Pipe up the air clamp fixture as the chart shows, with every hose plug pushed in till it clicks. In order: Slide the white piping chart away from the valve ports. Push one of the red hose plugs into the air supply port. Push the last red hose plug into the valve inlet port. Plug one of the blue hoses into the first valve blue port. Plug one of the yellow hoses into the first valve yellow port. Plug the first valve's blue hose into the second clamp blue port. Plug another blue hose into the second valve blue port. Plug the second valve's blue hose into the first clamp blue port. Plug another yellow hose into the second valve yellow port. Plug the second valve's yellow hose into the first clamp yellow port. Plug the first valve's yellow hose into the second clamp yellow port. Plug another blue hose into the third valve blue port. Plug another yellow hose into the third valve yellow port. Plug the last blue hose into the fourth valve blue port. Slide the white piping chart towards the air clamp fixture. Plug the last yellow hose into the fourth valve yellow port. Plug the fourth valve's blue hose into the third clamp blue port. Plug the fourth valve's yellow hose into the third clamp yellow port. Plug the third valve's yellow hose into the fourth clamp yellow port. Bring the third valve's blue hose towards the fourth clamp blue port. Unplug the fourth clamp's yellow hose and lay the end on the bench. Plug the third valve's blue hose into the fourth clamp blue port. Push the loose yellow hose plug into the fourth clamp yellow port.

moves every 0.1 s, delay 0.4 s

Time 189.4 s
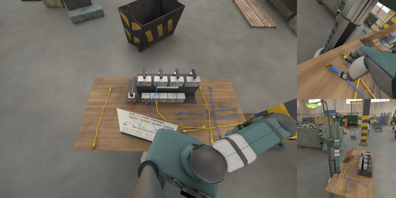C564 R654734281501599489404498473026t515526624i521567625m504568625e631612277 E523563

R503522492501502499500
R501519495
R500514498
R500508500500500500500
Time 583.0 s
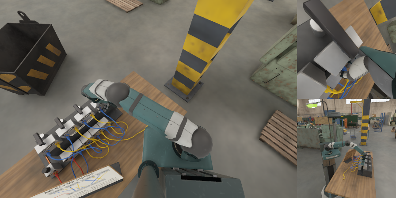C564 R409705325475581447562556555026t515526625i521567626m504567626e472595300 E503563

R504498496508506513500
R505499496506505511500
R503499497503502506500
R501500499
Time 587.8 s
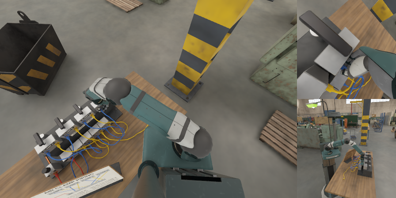C564 R407704325459580457558560556008t513536625i523560626m504559625e474586298 E503563

Rt502490500i499508499m500509500
Rt502489500i499509499m500509500
Ri499506500m500505500
Rt500497500i499502500
hold
R504496501
R509489502500501500500
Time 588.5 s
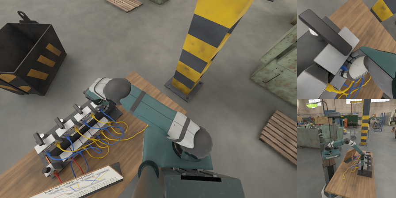C564 R408704325459580457558560556026t515526624i522568625m504568625e474586298 E503563

R519480500500502500500
R530472493500502500500
R541475489499506498500
R552488489497514494500
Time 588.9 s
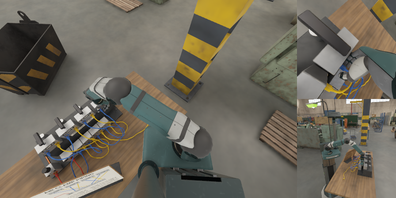C564 R409702326459580457558560556029t515525624i521569625m504569625e475583298 E503563

R558504493495521490500
R559516498495526488500
R559522501495528487500
R559524501496529486500
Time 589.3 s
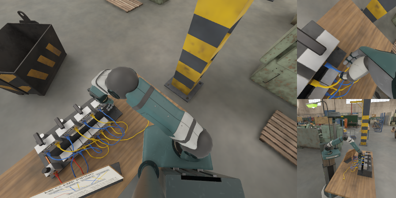C564 R425693323457581460565558548029t515525624i521569625m504569625e482568297 E503563

R558523501496530485500
R557523500496530485500
R555523500497530485500
R554523500497530484500
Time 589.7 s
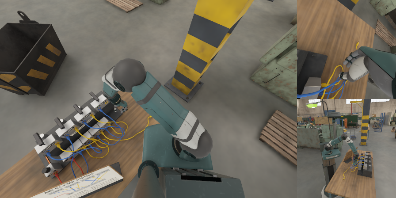C564 R450701324458586472587547515029t515525624i521569625m504569625e487567302 E503563

R552522500498530484500
R552522500498530484500
R549523500498529484500
R546525501498527484500
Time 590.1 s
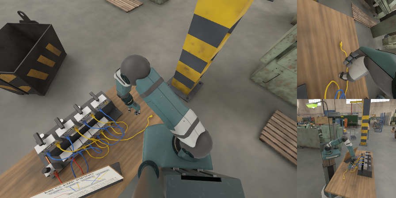C564 R477712325470594486592524468029t515525624i521569625m504569625e491573312 E503563

R537529501498522487500
R525532500499515491500
R512529500500508495500
R504523499
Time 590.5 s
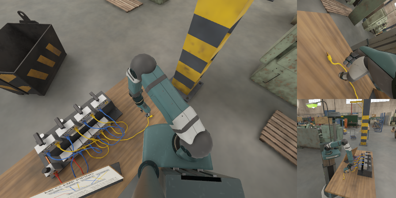C564 R496721327485599492577506436029t515525624i521569625m504569625e497583324 E503563

R500515499500501499500
hold
hold
hold
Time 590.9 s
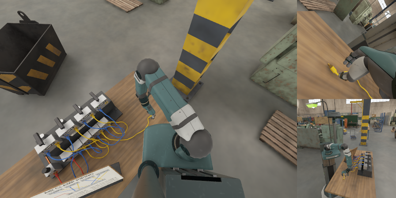C564 R504733327493599492566499425029t515525624i521569625m504569625e499595330 E503563

R500507501
R501514502
R501520503
R501521503
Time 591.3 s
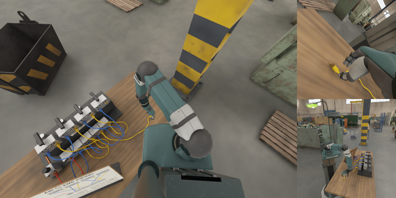C564 R504735327494599492566498425029t515525624i521569625m504569625e499597330 E503563

R500519502501501500500
R500514500
R500507500
hold
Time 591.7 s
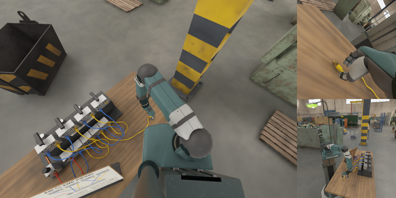C564 R504742328493599492566498425029t515525624i521569625m504569625e499605331 E503563

hold
Rt500505500i500496500m500496500
hold
Rm500495500
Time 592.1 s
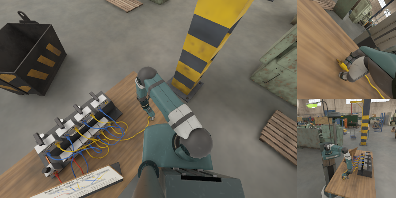C564 R504745328493600493565499424029t515525624i521569625m504569625e498608332 E503563

Rt500504500i500496500m500495500
Rt501504500i500496500m500495500
Ri500496500m500495500
Rt500504500i500495500m500495500
Rt500504500i500495500m500495500
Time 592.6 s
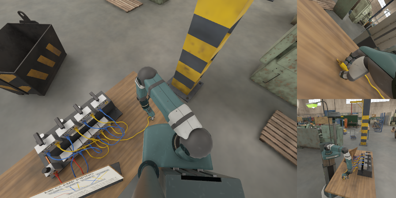C564 R504745328493600493565499424022t515528624i521567625m504564625e498607332 E503563

R500503501t500504500i500494500m500495500
Rt500502500i500493500m500495500
Rt500499500i500498499m500495500
Rt501506498i500494498m500499499
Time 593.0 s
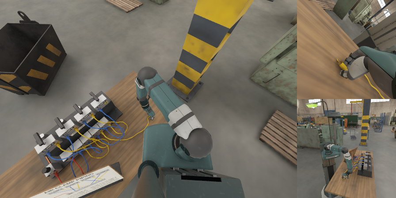C564 R504745328494600493565498424014t515532624i521564626m504558625e498607332 E503563

Rt502516495i500489496m500497498
Rt502524491i499484494m501495496
R500498501500499501500t502524491i499483494m501493496
R500488502
